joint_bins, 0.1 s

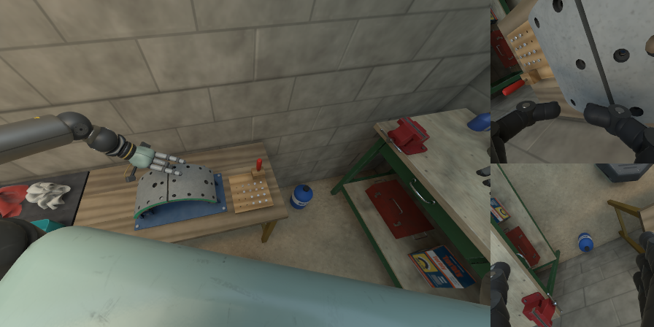R joints 134 -12 93 115 74 41 72, 357 -490 1360, 0 0 -100, 0 100 0, 126, tips 0 -75 145, 23 74 147, 0 74 147, -23 74 147. L joints 77 84 -102 103 -47 21 14, 440 381 1046, 15 -53 -83, 13 85 -52, 21, tips 0 20 129, 23 -100 131, 0 -18 131, -23 -102 129. Torso joints 936. Base. Head 10 56. Camera 123 14 1651, 55 10 -83, 17 -98 0

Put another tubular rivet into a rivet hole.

128 128 128 128 128 128 128 255 128 128 128 128 128 128 128 128 128 128 128 128 127 114 130 135 123 110 140 42 128 128 128 128 128 128 128 128 128 128 128 128 128 128 128 128 128 128
